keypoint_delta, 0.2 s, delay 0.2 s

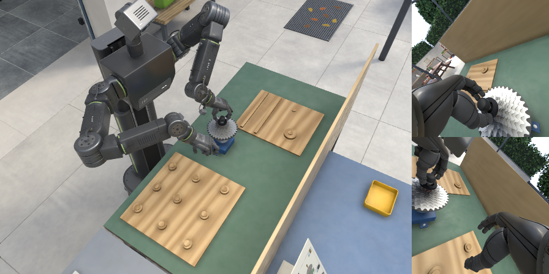R -49 1047 768, 0 100 0, 100 0 -4, 60, tips 12 3 105, 20 76 105, 5 76 105, -8 34 55, -18 33 50. L 22 1067 958, 1 100 1, -98 1 -22, 34, tips 13 -16 104, 20 -62 105, 5 -63 105, -8 -34 55, -18 -33 50. Base. Camera 1259, -3 78 63, 100 4 0

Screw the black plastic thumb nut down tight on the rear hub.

R501500500504501499495501500t500501500i500500500m500500500r500500499l499500500 L499498498512501486490500516t500500500i500501500r500500499l499500499 B500500500
